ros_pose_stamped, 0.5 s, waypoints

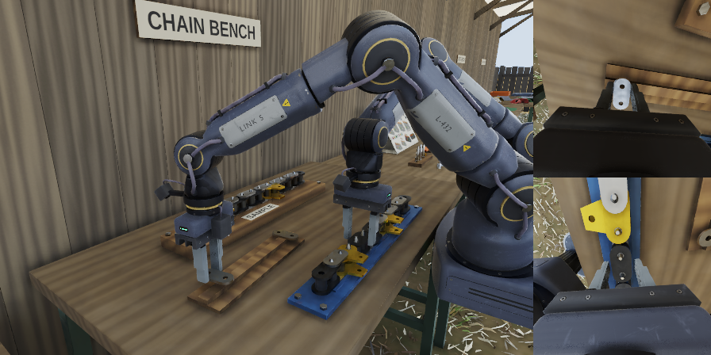R 299 235 54, 0 0 -100, 100 0 0, 45. L 468 524 54, 0 0 -100, 15 -99 0, 30. Base. Camera 33 902 397, 59 -76 -28, -79 -61 -2
right_pose: {position: {x: 0.2993, y: 0.2346, z: 0.0544}, orientation: {x: 0.706, y: 0.709, z: -0.001, w: 0.002}}
right_gripper: {position: 0.0448}
left_pose: {position: {x: 0.4681, y: 0.5242, z: 0.0541}, orientation: {x: 0.997, y: 0.078, z: 0.000, w: 0.002}}
left_gripper: {position: 0.0304}
base: {forward: 0.0000, left: 0.0000, turn_left: 0.000}

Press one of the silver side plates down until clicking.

right_pose: {position: {x: 0.2946, y: 0.1425, z: 0.1044}, orientation: {x: 0.705, y: 0.709, z: -0.002, w: 0.003}}
right_gripper: {position: 0.0128}
left_pose: {position: {x: 0.3993, y: 0.4333, z: 0.0941}, orientation: {x: 0.928, y: 0.372, z: -0.001, w: 0.004}}
left_gripper: {position: 0.0004}
base: {forward: -0.0003, left: -0.0003, turn_left: 0.001}
